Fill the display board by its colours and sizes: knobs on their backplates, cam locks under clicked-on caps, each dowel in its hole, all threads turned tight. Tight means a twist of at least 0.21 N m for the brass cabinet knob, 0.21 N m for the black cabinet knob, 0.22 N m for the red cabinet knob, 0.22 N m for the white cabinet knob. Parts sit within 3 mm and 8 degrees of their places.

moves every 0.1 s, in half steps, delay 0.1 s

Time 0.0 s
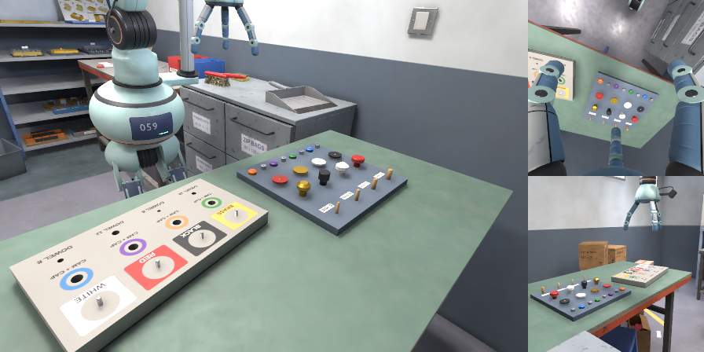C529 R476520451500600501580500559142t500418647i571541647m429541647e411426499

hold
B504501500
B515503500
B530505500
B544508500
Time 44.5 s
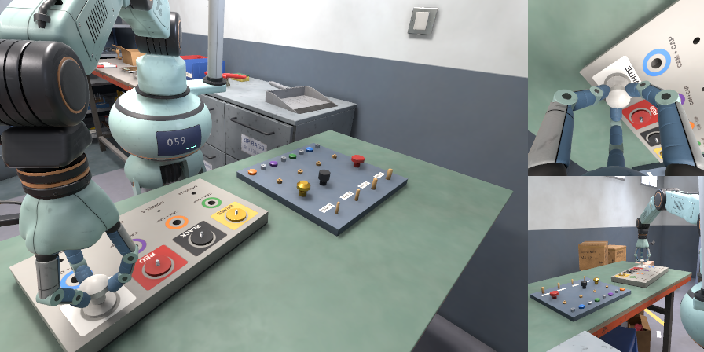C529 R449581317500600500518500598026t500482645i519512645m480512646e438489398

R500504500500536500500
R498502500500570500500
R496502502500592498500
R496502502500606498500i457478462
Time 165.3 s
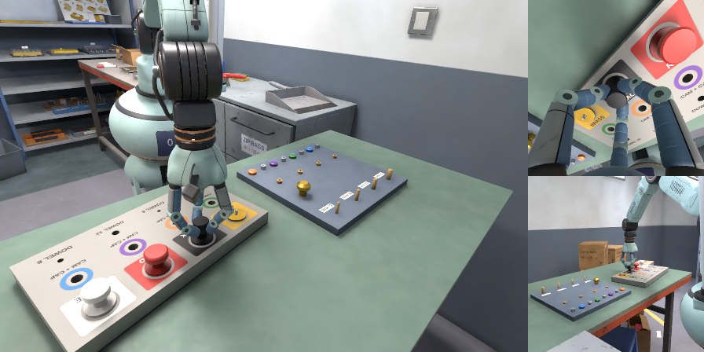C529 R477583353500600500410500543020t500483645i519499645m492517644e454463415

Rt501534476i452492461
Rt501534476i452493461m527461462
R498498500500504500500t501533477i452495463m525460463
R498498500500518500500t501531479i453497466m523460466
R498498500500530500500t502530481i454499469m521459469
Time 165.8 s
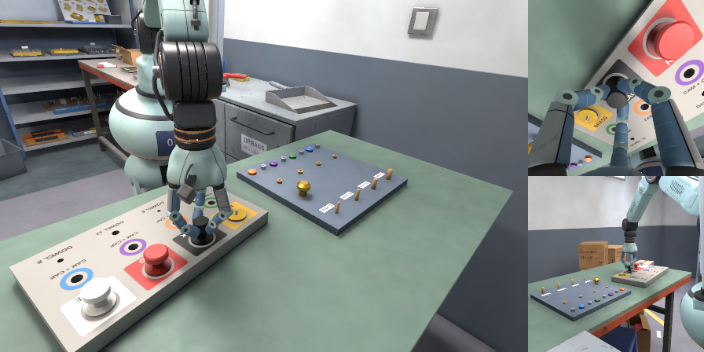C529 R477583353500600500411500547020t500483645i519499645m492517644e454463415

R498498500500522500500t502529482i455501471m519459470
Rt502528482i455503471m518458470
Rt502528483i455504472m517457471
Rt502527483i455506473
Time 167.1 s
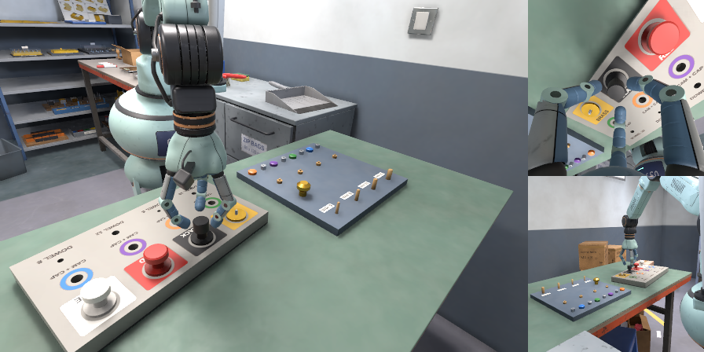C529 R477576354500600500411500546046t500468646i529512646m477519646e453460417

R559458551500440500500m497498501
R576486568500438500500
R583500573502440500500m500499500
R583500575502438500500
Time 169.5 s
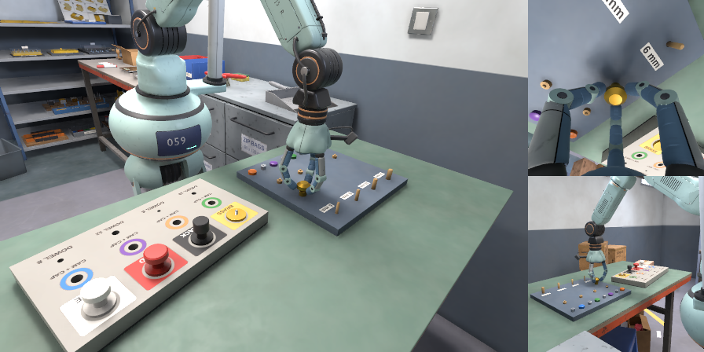C529 R526586398500600500451500413030t500476646i519511647m480511647e479460436

Rt500507497i490494495m510495495
Rt500521489i473484482m528484482
R498494500t500533478i460477464m540476464
R496482498498498500500t500535476i458476460m542475460
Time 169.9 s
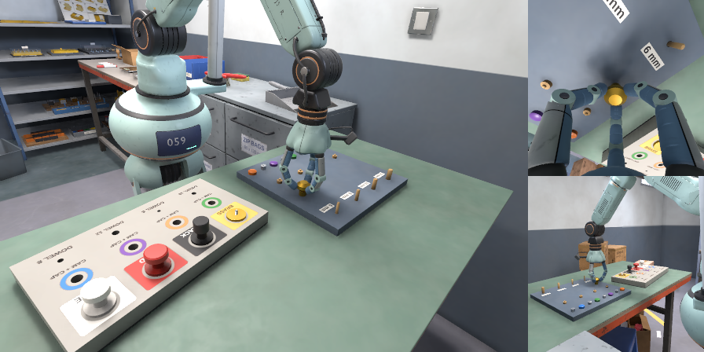C529 R526586398500600500451500413025t500479646i517510646m483510646e479460436

R489472491498480500500
R478470484500460500500i459476461
R466472475500448500500
R457474468500444502500
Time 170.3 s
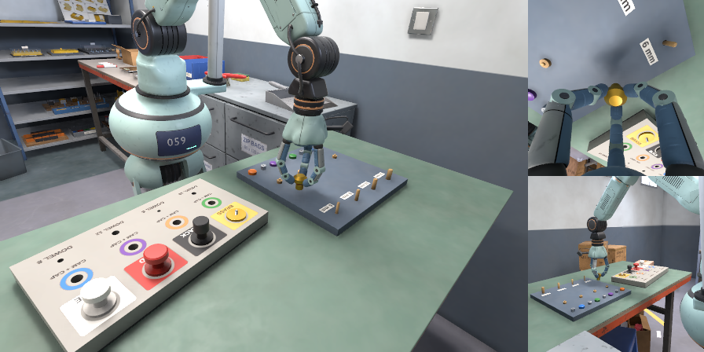C529 R523580396500600500470500405024t500480645i517510646m483511646e476456437

R453480464500442502500
R450486462500442500500
R448492460500440500500
R448496460500440502500
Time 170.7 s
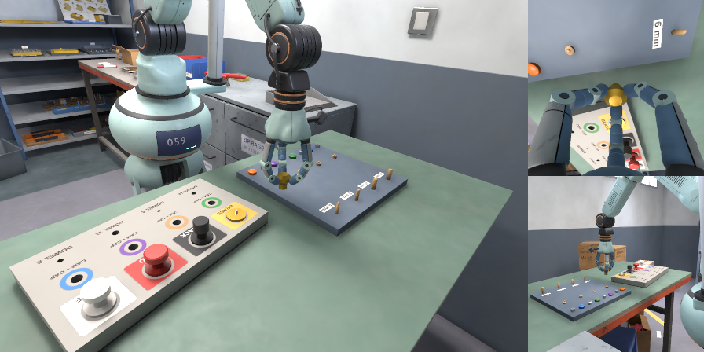C529 R512576388501600500514500401024t500480645i517510646m483511646e470453434

R448500460500440502500
R449500462500440502500
R449502462500440502500
R450504462500440500500
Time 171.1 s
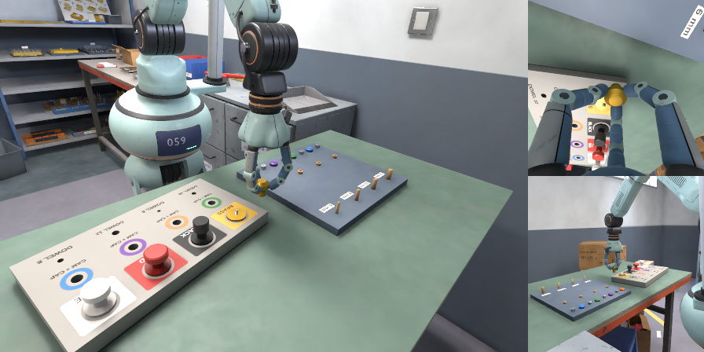C529 R501576379500600500556500417024t500480645i517510646m483511646e465453430

R455506466500440500500
R461506471498442502500
R474506480498448502500
R485506487500458500500
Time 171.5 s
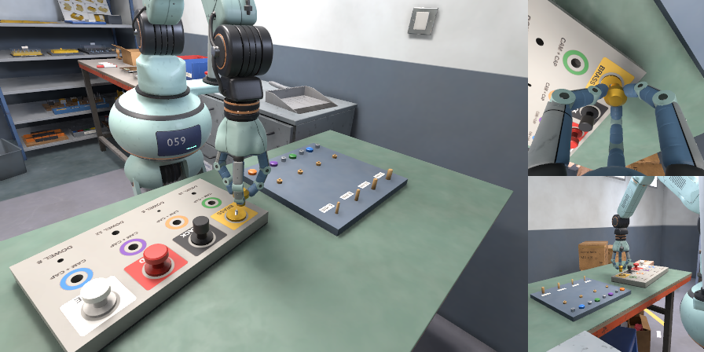C529 R491578372500600500586500449024t500480645i517510646m483511646e460454426

R492504495500474500500
hold
R500500500
hold
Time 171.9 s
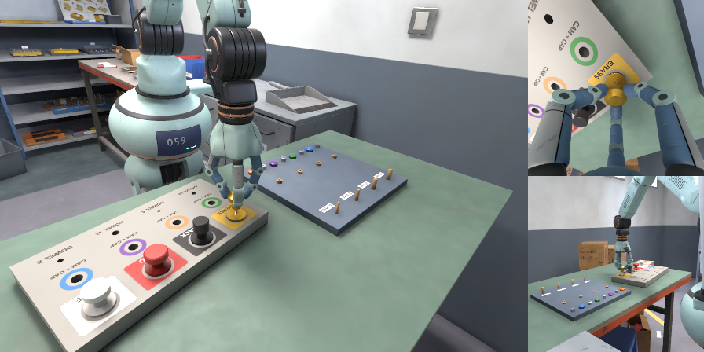C529 R490578371500600500593500464024t500480645i517510646m483511646e460454425

hold
R500502500
R500506502
R502510502t500533478i459477462m541474460
R502512500
R500510500
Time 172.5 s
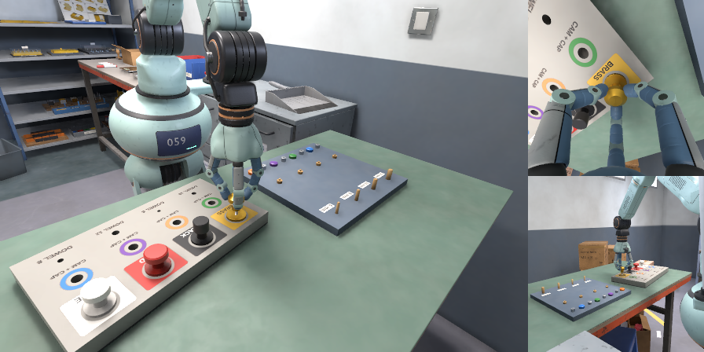C529 R490580371500600500593500464024t500480645i517510646m483511646e460455425

R498508500500506500500
R500504500500536500500
R500502500500570500500
R500502500500594500500
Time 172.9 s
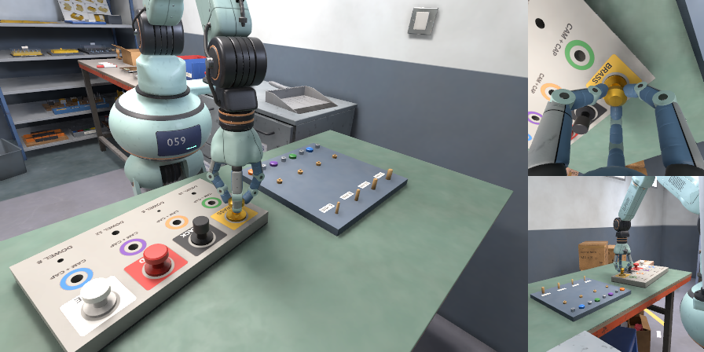C529 R490581371500600500588500453024t500480645i516510645m482511646e460456424

R500502500500606498500
R500502500500612498500
R500502500500614500500
R500502500500614500500
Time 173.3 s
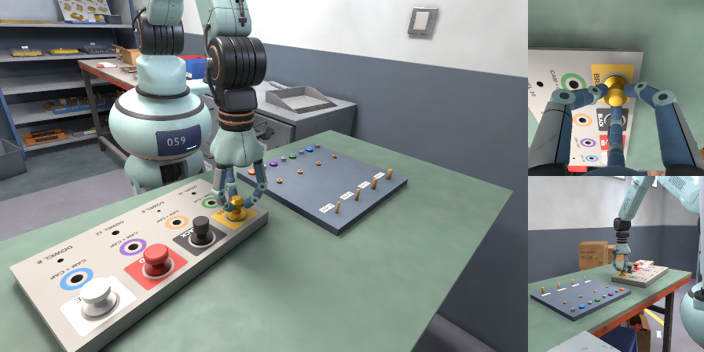C529 R490581371500600500530500405024t500480645i516510646m483511646e460456424

R500502500500614498500
R500502500500614498500
R500502500500616498500
R500502500500616498500
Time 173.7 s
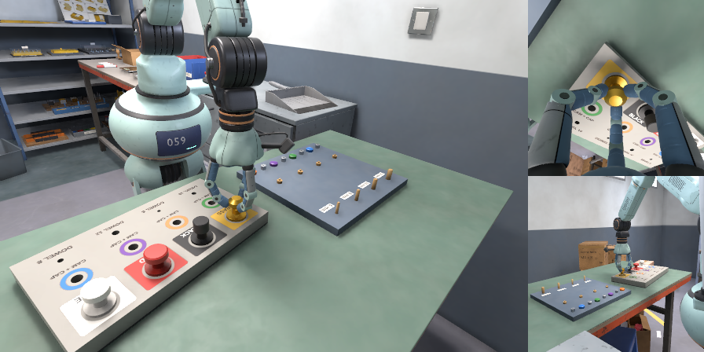C529 R490581371500600500448500415024t500480645i516510646m483511646e460456424

R498502500500614498500
R500502500500614500500
R500502500500614500500
R500502500500614498500
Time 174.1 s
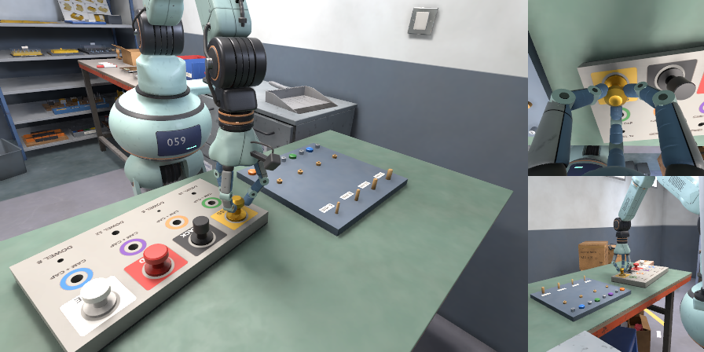C529 R490581371500600500401500485024t500480645i517510646m483511646e460456424

R500502500500612498500
R500502500500602500500
R500502500500586500500
R500502500498550500500
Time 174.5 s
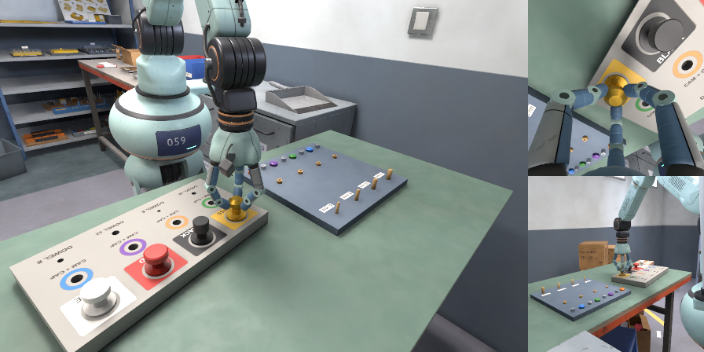C529 R490582371500600501422500562024t500480645i516510645m483511646e460456424

R500502500498516500500
hold
R500502500500500500500
Rt500526484i466481474m534479472
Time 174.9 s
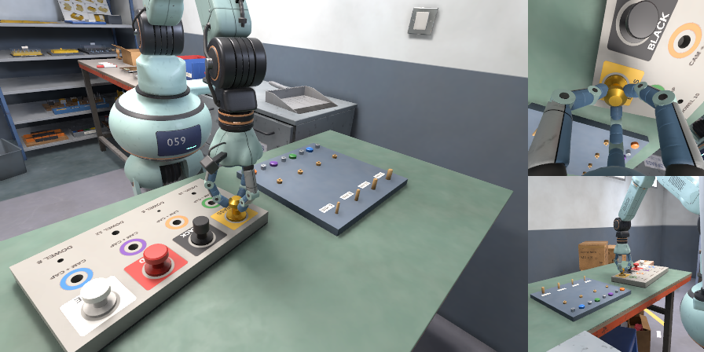C529 R490582371500600500438500579024t500480645i516510645m483511646e460456424

Rt500510496i487493494m513491494
R500500500t500499500i501500500m499500500
Rt500497500i502502500m498502500
R500500500500494500500t500496500i503502500m497502500
R502500500500462500500
R502498500500428500500
